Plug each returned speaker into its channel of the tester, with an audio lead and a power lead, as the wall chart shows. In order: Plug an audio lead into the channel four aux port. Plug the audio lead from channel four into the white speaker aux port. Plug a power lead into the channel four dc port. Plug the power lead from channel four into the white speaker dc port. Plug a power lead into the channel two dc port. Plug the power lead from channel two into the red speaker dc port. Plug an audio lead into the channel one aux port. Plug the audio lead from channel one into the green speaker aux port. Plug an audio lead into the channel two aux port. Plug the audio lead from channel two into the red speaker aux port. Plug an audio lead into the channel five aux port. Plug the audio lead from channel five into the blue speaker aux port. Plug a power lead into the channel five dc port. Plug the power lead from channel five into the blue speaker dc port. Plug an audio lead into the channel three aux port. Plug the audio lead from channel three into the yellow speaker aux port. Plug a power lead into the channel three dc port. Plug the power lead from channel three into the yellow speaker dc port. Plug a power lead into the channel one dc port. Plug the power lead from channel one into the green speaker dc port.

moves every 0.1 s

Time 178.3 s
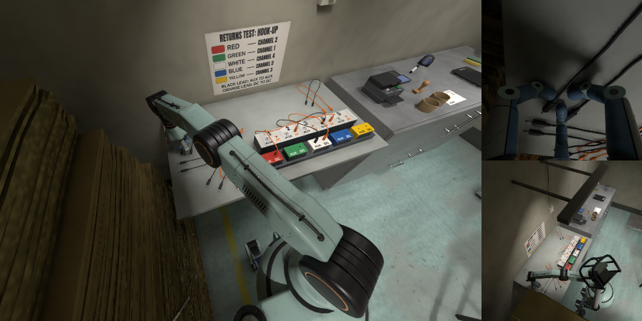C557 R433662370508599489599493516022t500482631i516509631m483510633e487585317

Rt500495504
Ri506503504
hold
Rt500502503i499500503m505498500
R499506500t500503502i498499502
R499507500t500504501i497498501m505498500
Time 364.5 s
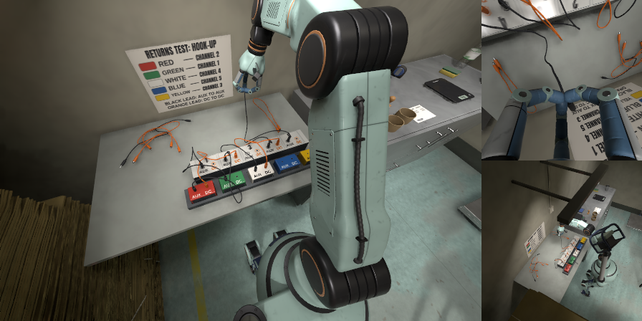C558 R507601393475597497414479547000t500496632i509507632m493504632e539530311

R515500482492515507500
R515500482491515506500
R515500482491515506500
R514501482491515506500
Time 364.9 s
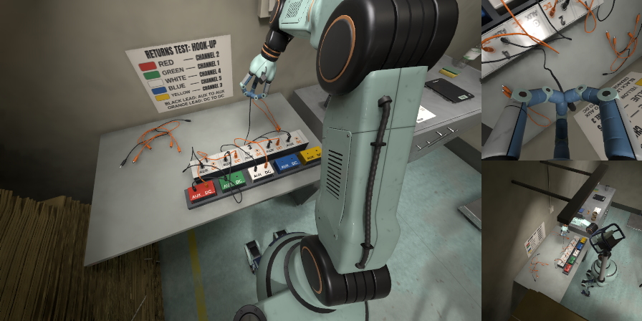C558 R514601385464593492429478567000t500496632i509507632m493504632e544525306

R514501482491515506500
R514500483491515506500
R514500483492515506500
R513501483492515506500
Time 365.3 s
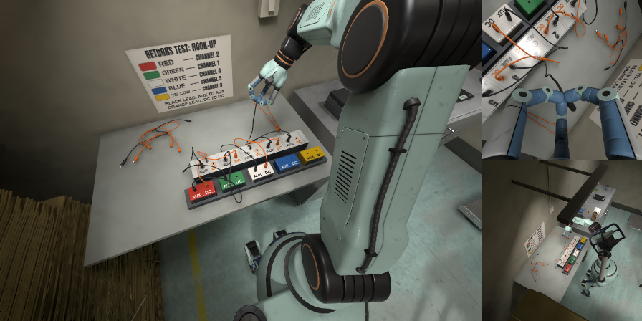C558 R519601378454588491449482584000t500496632i509507632m493504632e548521301

R513501483491515506500
R513501484491515506500
R513501484492515505500
R513501484492515505500
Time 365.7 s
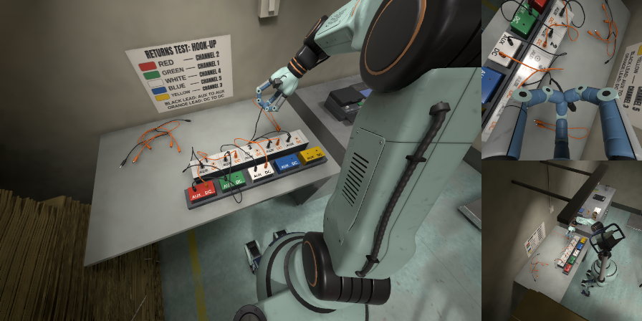C558 R524601370444583492471490595000t500496632i509507632m493504632e551518296

R513501484491515506500
R513501485491515506500
R512502485492515505500
R512502484492514505500
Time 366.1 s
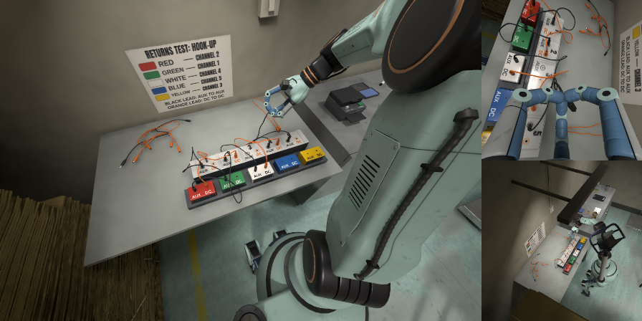C558 R529602364436576496494500600000t500496632i509506632m493504632e553515291

R512502484491515506500
R512502485492515506500
R511502485492515506500i488492490
R511502485492515506500
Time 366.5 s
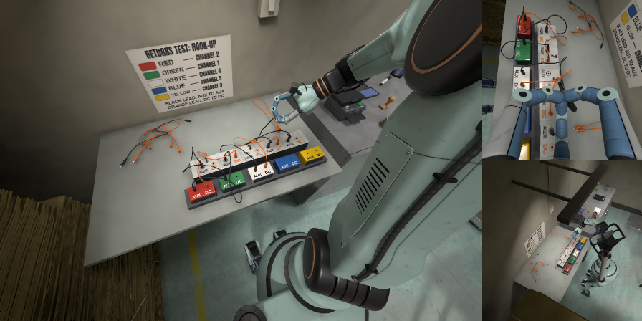C558 R534602357429570502516513598000t500496632i509506632m493504632e555513286

R511502485492515505500
R511503486492515505500
R510504486492515506500
R510504486492515506500
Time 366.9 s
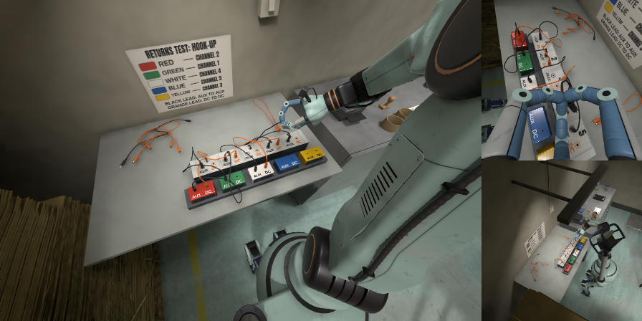C558 R538603351424564512536526590000t500496632i509506632m493504632e556511282

R510504486492515506500
R510504486492515506500
R509505487492515507500
R508508488491515507500
